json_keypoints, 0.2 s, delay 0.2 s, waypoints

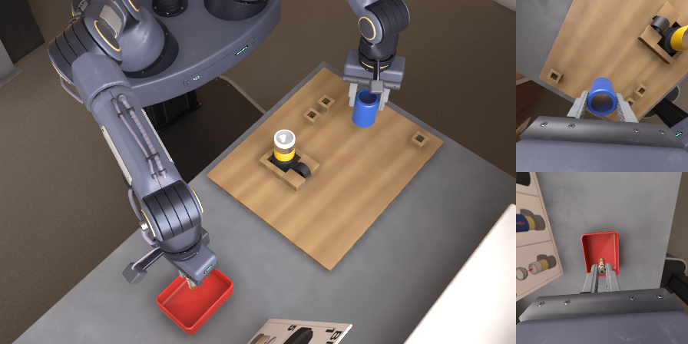R 617 -408 864, 0 0 -100, -99 -15 0, 13. L 546 98 862, 0 0 -100, -79 -62 0, 49. Base. Camera 1027 -575 1844, -42 34 -84, 64 77 -2
{"right": {"points": [617.0, -407.3, 984.3, 633.3, -405.1, 864.3, 600.8, -410.1, 864.3]}, "left": {"points": [545.0, 98.5, 981.7, 518.4, 76.8, 861.7, 572.6, 119.5, 861.8]}, "base": [0.0, 0.0, 0.000]}

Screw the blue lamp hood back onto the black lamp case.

{"right": {"points": [617.3, -408.4, 984.6, 631.5, -406.2, 864.6, 602.9, -410.6, 864.6]}, "left": {"points": [531.7, 46.2, 1050.2, 510.5, 25.4, 930.2, 554.2, 66.5, 930.3]}, "base": [0.4, -0.2, 0.000]}
